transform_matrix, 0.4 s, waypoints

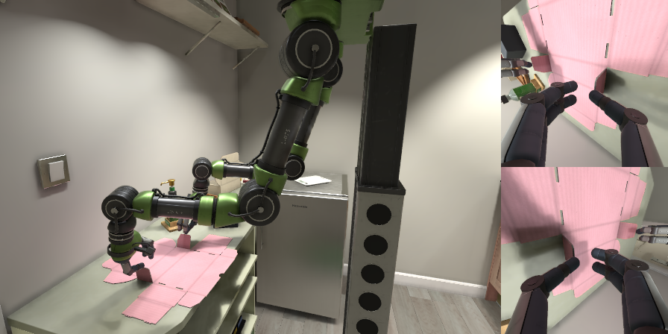R 526 79 78, 13 63 -76, -7 77 63, 17, tips 0 -16 144, 12 18 146, -12 18 146. L 533 304 78, 9 -63 -77, 11 77 -63, 17, tips 0 15 144, 12 -19 147, -12 -19 147. Base. Camera -13 924 540, 31 -92 -23, -95 -31 0
right matrix: -0.989 -0.067 0.133 0.526 0.033 0.772 0.635 0.079 -0.145 0.632 -0.761 0.078; gripper: 0.017; thumb: 0.000 -0.016 0.144; index: 0.012 0.018 0.146; middle: -0.012 0.018 0.146
left matrix: -0.989 0.114 0.090 0.533 0.031 0.772 -0.635 0.304 -0.141 -0.625 -0.767 0.078; gripper: 0.017; thumb: 0.000 0.015 0.144; index: 0.012 -0.019 0.147; middle: -0.012 -0.019 0.147
base: 0.000 0.000 0.000

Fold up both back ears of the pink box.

right matrix: -0.990 -0.064 0.123 0.527 0.029 0.773 0.633 0.124 -0.135 0.631 -0.764 0.061; gripper: 0.020; thumb: 0.000 -0.019 0.145; index: 0.012 0.019 0.146; middle: -0.012 0.019 0.145
left matrix: -0.990 0.111 0.087 0.531 0.034 0.784 -0.620 0.260 -0.137 -0.611 -0.780 0.061; gripper: 0.021; thumb: 0.000 0.019 0.146; index: 0.012 -0.019 0.146; middle: -0.012 -0.019 0.146
